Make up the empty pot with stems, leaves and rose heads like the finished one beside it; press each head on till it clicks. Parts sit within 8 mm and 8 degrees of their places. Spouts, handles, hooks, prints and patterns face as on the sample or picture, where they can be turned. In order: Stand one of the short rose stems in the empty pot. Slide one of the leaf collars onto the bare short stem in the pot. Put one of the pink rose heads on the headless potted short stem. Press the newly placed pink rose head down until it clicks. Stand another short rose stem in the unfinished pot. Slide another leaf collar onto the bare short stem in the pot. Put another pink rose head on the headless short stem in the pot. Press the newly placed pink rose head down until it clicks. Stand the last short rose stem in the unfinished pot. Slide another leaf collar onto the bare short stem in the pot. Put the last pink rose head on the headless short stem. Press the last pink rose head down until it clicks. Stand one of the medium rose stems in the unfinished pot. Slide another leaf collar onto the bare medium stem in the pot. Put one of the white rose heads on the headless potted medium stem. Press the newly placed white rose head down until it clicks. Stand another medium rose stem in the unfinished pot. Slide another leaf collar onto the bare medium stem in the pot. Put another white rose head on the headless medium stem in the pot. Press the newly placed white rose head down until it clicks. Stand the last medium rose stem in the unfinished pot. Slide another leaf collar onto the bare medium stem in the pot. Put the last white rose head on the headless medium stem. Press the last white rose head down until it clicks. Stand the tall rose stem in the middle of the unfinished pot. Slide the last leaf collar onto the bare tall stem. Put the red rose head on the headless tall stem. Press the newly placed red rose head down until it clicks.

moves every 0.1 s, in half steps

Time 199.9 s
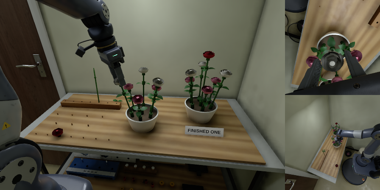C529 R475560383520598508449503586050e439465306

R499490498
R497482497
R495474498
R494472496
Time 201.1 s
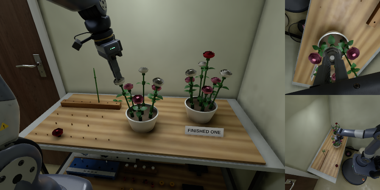C529 R474555383520598508449503586012e438465303

R503512501
R504514498
R504514498
hold
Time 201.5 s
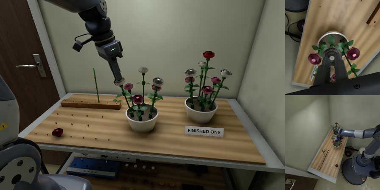C529 R474556383521597509449503586012e438465303

hold
R499494498
R494474501
R479458516499500503500
R463454534498500505510
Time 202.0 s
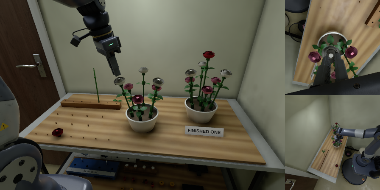C529 R473552383520598508449503586012e438465302

R449468558497500508500
R439484575496500511500
R437498585496500511500
R437504590496500511500
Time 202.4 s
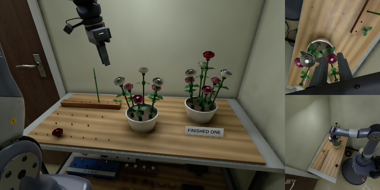C529 R460547399514599505449502586022e438467315

R438508587497500512500
R439512589497500512500
R438514587496500511500
R442518585496500511500
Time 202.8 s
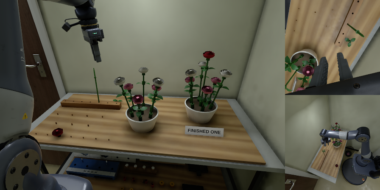C529 R446549419505600502450501586022e437475334

R447522577498500510500
R456526563499500507500
R473526538500500504500
R489526516
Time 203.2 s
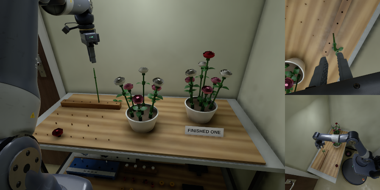C529 R437555433500600499450501586022e435484349

R499514503
hold
R501498497
hold
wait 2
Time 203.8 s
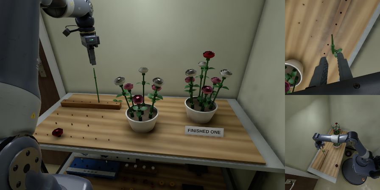C529 R437557433500600500450500586022e435485349

hold
R503498497
hold
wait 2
R497516499
